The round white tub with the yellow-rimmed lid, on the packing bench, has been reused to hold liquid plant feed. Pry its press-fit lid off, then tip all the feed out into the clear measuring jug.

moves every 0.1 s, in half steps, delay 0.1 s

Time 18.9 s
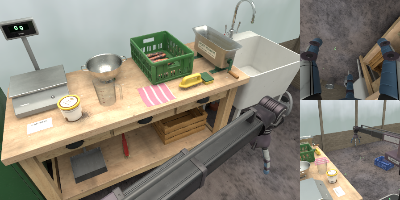C541 R596684376500600500459500591142t500418647i571541647m429541647e576622361

hold
R500494500
R500480500e500480500
R500462500e500464500
R500452500e500452500
R500454500e500454500
R500468500e500468500
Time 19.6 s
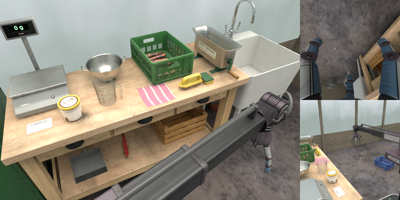C541 R596677376500600500459500591142t500418647i571541647m429541647e576615361

hold
hold
hold
R478502510t500501500i499500500m501500500
R452500520500502500500t500506502i493496503m507496503
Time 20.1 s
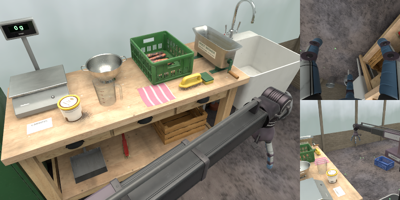C541 R596675376500600500459500591142t500418647i571541647m429541647e575613362

R414500535500504500500t500502500i499499500m501499500
R392500543500506500500t500505502i493496503m507496503
R381500549500506500500t500498499i502501499m498501499
R379500551500508500500
R377500551i504502498m496502498
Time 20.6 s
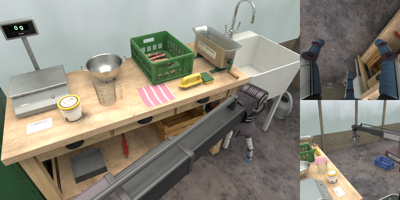C541 R575675385500600500462500592138t500422648i566538648m434538648e554613369

R377500551500506500500
R377500551500506500500
R379500551500508502500
R379500551502508502500
R379500551502506502500
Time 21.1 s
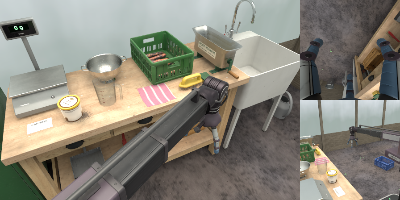C541 R548675396500600499467501594142t500420647i569540647m431540647e529613378

R379500551502506500500
R379500551500506500500
R379500551500506500500
R379500551500506500500
R377500551500506502500
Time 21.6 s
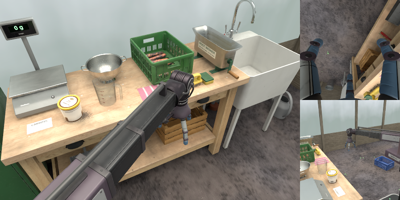C541 R521675407501600500472500596142t500420647i569540647m431540647e505613387

R379500551500506502500
R379500551500506502500
R379500551502506500500
R377500551502506500500
R377500551502506500500
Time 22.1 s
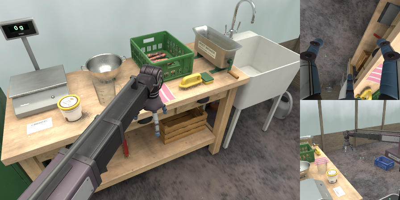C541 R494675419500600500476500597142t500420647i569540647m431540647e482613397

R379500551500508502500
R379500551
R379500551500506502500
R379500551500506500500
R379500551500508500500
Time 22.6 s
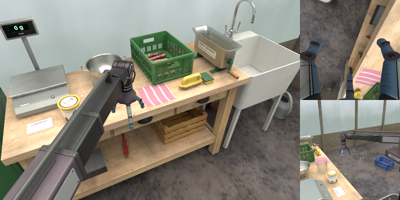C541 R466675430500600500481500598142t500420647i569540647m431540647e458613407

R379500551
R377500551502506500500
R377500551502506500500
R377500551500508502500
R379500551500506502500
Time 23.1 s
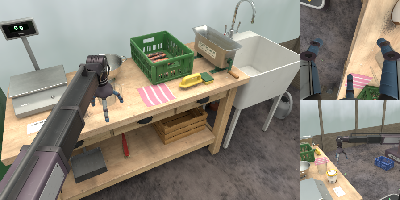C541 R439675442501600500486500599142t500420647i569540647m431540647e435613418

R379500551500506502500
R379500551502506500500
R379500549500506500500
R379500551500506500500
R379500551500506502500
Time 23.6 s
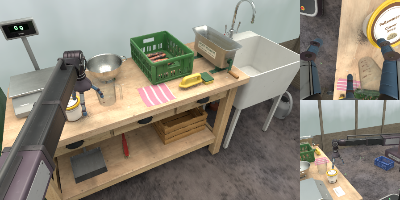C541 R412675453501600500491500600142t500420647i569540647m431540647e411613429

R383500550500506502500
R406500538
R434500527500504500500
R467500512
hold
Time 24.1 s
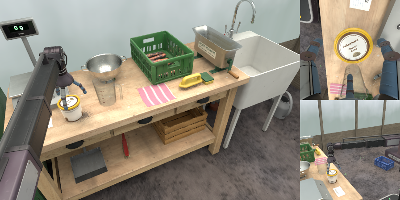C541 R390675462500600499495501600142t500420647i569540647m431540647e394613438

hold
hold
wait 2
R500504500
R500518500e500518500
R500532500e500534500
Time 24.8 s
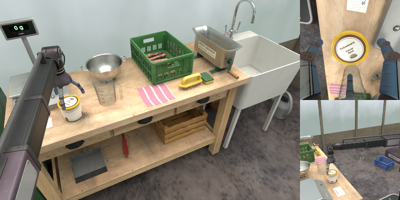C541 R389675462500600500496500600142t500420647i569540647m431540647e394614438

R500542500e500542498
R500536500e500536498
R500522500e500522498
hold
hold
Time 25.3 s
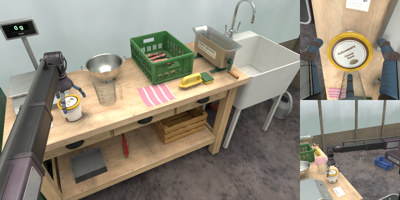C541 R389682462500600500496500600142t500420647i569540647m431540647e394621438

hold
R498498498
R497498495502500500500t500503500i498499500m502499500
Rt500509500i493496500m507496500
R499500496t500512500i490495500m510495500
Rt500510500i491495500m509495500
Rt500507499i491495499m509495499
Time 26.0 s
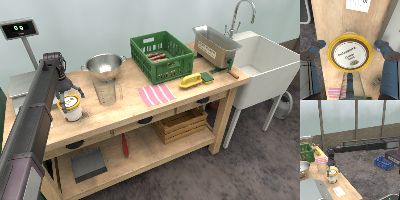C541 R389682462500600501496499600125t500430647i561535647m439535647e393620437

Rt500505500i491495500m509495500
Rt500505500i502501500m503498500
Rt500499501i496498501m503498501
Rt500504502i485491501m513493501
Rt500512502i474485500m523487500
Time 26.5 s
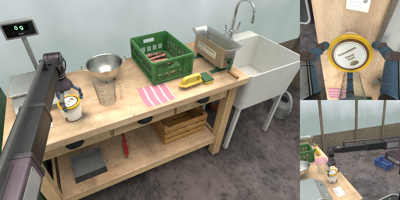C541 R389682461500600500496500600114t500435647i558534647m445532647e393620437

Rt500516501i473484499m526485498
R502500498501500504500i474485499
R502500498503500507500
R503500496504500509500m524487498
R503498496504500509500
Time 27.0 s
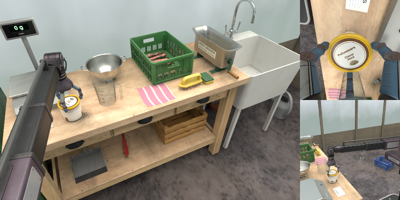C541 R389682462498600501496499600111t500435648i556532647m447530647e395620436

hold
hold
R498500500
hold
hold
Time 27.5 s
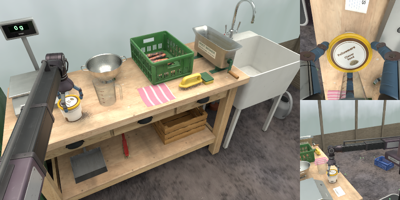C541 R389682461496600502496497600111t500435648i556532647m447530647e396620435

R500496500
R500482500e505484497
R500468500e505468497
R500456498e505458497
R500462498e503464496
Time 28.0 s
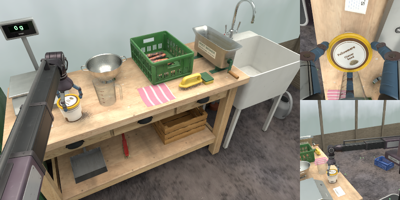C541 R389678462495600503496497600111t500435648i556532647m447530647e396616435

R500478500
hold
hold
hold
hold
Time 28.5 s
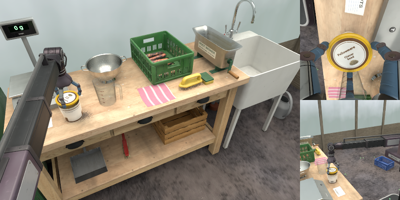C541 R389675462494600503496497600111t500435648i556532647m447530647e397613435

R521500496
R544500494500500498500
R575500489499500496500
R594500489
R606500487497498495500
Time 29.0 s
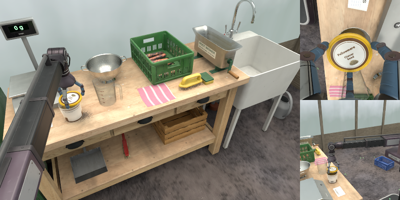C541 R397675460496600503496497600111t500435648i556532647m447530647e405613434

R608500485497500495500
R608500485497500493500
R604500487i475485499m523487499
R585500489499500496500
R558500492
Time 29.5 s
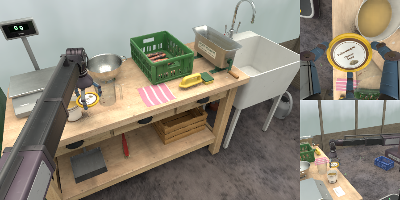C541 R421675457499600501495499600111t500435648i556531647m447529647e424613432

R529500495498500498500
hold
hold
hold
hold
R500506500e500508500
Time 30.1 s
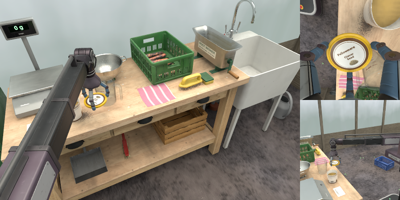C541 R427675457500600500495500600111t500435648i556531647m447529647e427613431

R500520500e500520500
R500538500e500538500
R500554500e500550500
R500566500e500554500
R500568500e500554500
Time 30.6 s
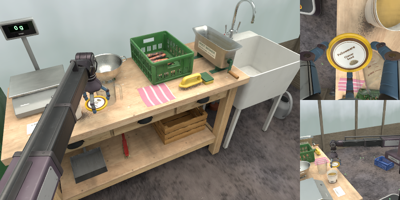C541 R427683457500600500495500600111t500435648i556531647m447529647e427621431

R500566500i476484499e500554500
R500568500e500554500
R500566500e500554500
R500568500e500554500
R500566500e500554500
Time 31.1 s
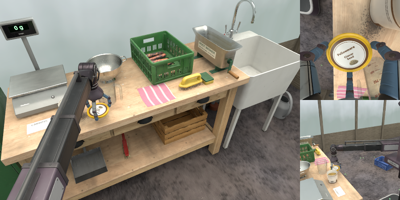C541 R427695457500600500495500600111t500434648i556530647m448529647e427634431

R500566500e500554500
R500558500e500554500
R500546500e500546500
hold
hold
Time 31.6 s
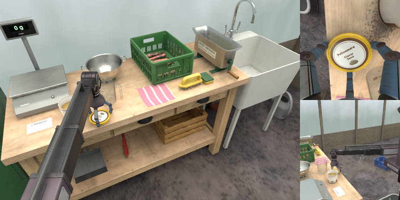C541 R427706457500600500495500600111t500434648i556530647m448529647e427645432

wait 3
Rt500512501i481489500m517490500
Rt500504501i494496501m506497501
Rt500499500i501500500m499500500
Rt500499500i501501500m499501500
Rt500499500i501501500m499501500
Rt500498500i502501500m498501500
Rt500495500i505503500m494504500
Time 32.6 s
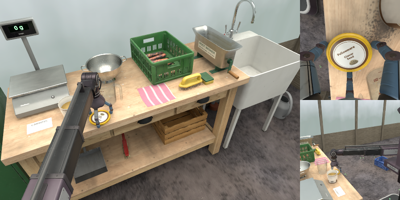C541 R427706457500600500495500600116t500432647i559532647m445530647e427644432

Rt500494499i507505500m491506500
Ri504504500
hold
hold
Rm499501499
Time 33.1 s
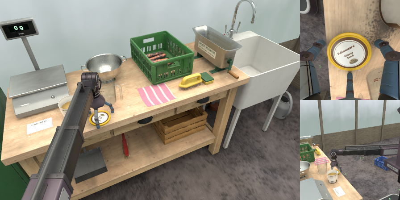C541 R427706457500600500495500600132t500425647i565537647m437536647e427644432

Rt500501500
Rt500501500
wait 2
R500496498
R500486498e500486498
R500470500e500472500
R502454500e500456500
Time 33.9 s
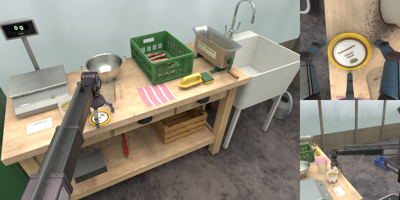C541 R427704456500600500495500600132t500426646i564537647m436537646e427642431

R502440500e500448500
R500432500e500444500
R500432500e500446500
R500432500e500446500
R500432500e500446500
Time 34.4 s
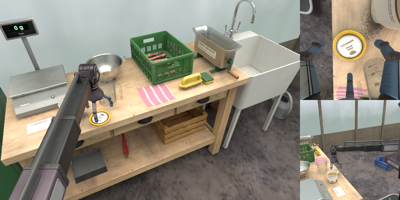C541 R427692457500600500495500600132t500426646i564537647m436537646e427630432

R500432500e500446500
R500432500e500446500
R500432500e500446500
R500438500e500446498
R500452498e500452500
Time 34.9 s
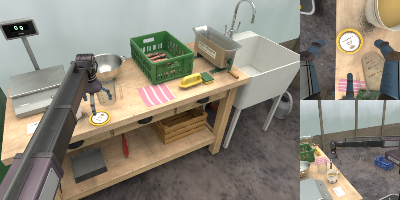C541 R427679457500600500495500600132t500426646i564537647m436537646e427618432

R500470500e500470498
hold
hold
hold
hold
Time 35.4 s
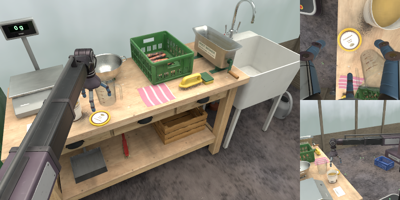C541 R427676457500600500495500600132t500426646i564537647m436537646e427614432

R480500500500494500500t500498500i501501500m498501500
R457500504500486500500t500497500i502502500m498502500
R425500509500476500500
R406500511500472500500
R396500513500468500500
R392500515500468500500
